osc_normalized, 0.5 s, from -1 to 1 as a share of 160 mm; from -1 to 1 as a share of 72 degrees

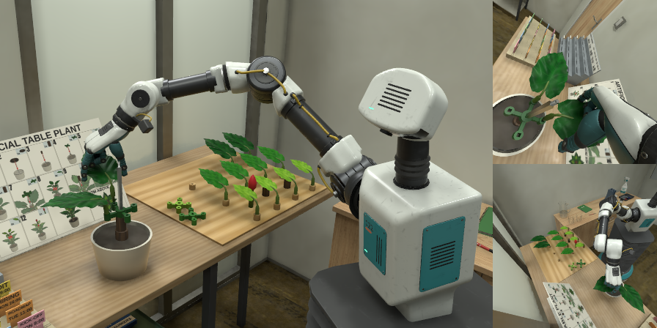R 602 -472 241, 0 -13 -99, 100 9 -1, 58, tips 15 -4 125, 15 93 126, 6 44 64, -10 42 57, -22 41 52. Base. Camera 688 791 823, -32 -86 -40, -94 32 6

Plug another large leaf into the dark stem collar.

[-0.005, 0.000, -0.053, 0.000, 0.000, 0.000, 0.10, 0.000, 0.000, 0.000, 0.000, 0.000, 0.000, 0.000, 0.000, 0.000, 0.000, 0.000, 0.000, 0.000, 0.000, 0.000, 0.000, 0.000, 0.000]
